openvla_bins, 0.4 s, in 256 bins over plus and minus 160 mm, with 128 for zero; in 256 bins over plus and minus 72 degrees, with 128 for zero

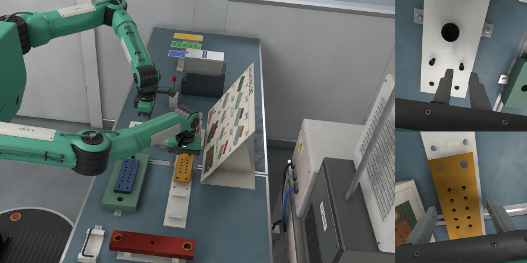R -49 118 1489, -5 78 62, -100 -9 3, 76. L -190 -30 1578, -7 77 64, -9 63 -77, 25. Base. Camera 1070, 7 -77 -63

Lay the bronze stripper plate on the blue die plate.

128 128 128 128 128 128 83 128 128 128 128 128 128 58 128 128 128
